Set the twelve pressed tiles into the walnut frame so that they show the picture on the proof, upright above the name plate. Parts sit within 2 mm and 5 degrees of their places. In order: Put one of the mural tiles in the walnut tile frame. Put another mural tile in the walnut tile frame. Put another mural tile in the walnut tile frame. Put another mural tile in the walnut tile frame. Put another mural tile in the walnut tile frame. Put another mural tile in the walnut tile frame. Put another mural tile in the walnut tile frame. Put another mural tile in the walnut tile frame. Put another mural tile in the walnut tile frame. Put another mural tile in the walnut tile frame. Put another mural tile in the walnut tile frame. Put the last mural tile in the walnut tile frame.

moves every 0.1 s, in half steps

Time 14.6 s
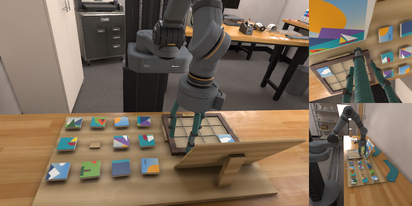C534 R532602354501600500421500439072e526485395

R388500465500460500500
R389500463499460502500
R391500464499460502500
R390500466500462500500
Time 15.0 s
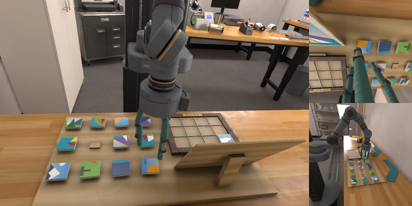C534 R507602346500600500442500418072e510487390

R386500464500462500500
R386500464500460500500
R389500463500460500500
R391500464499460502500
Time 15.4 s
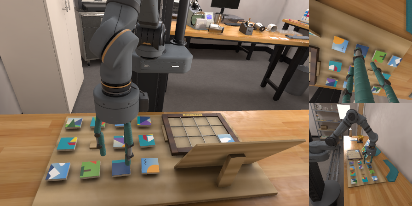C534 R483601338501600501469501405072e493491384

R388502465497460501500
R388502465498460499500
R393502465500462500500
R401506467499466502500
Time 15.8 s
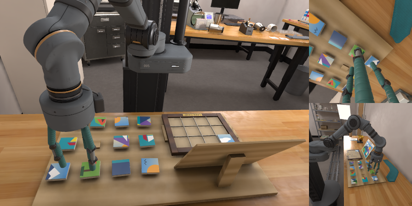C534 R459602330501600501497501400072e476498380

R418512472497472501500
R439514480497478501500
R460512486497486501500
R479510492497492501500
